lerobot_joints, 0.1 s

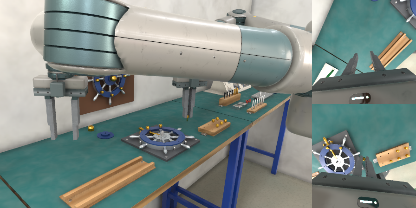R joints 105 11 -109 109 -80 71 -59, 499 31 864, -1 -1 -100, -46 -89 1, 12. L joints 107 68 -110 95 96 -85 -17, 575 514 892, 0 0 -100, -67 -74 0, 48. Torso joints 619. Base. Camera -37 809 1186, 65 -71 -29, -73 -68 4
{"right_j1.pos": 105.0, "right_j2.pos": 10.6, "right_j3.pos": -109.2, "right_j4.pos": 108.6, "right_j5.pos": -80.4, "right_j6.pos": 70.6, "right_j7.pos": -58.9, "right_grip.pos": 9, "left_j1.pos": 107.1, "left_j2.pos": 68.3, "left_j3.pos": -110.2, "left_j4.pos": 95.0, "left_j5.pos": 95.6, "left_j6.pos": -85.0, "left_j7.pos": -16.9, "left_grip.pos": 38, "t1.pos": 618.6, "forward.pos": 0.0, "left.pos": 0.0, "turn_left.pos": 0.0}

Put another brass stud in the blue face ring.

{"right_j1.pos": 103.0, "right_j2.pos": 4.0, "right_j3.pos": -108.5, "right_j4.pos": 100.5, "right_j5.pos": -80.0, "right_j6.pos": 70.8, "right_j7.pos": -59.9, "right_grip.pos": 0, "left_j1.pos": 107.2, "left_j2.pos": 68.3, "left_j3.pos": -110.1, "left_j4.pos": 95.0, "left_j5.pos": 95.6, "left_j6.pos": -85.0, "left_j7.pos": -16.8, "left_grip.pos": 38, "t1.pos": 618.6, "forward.pos": -0.2, "left.pos": -0.1, "turn_left.pos": 0.0}
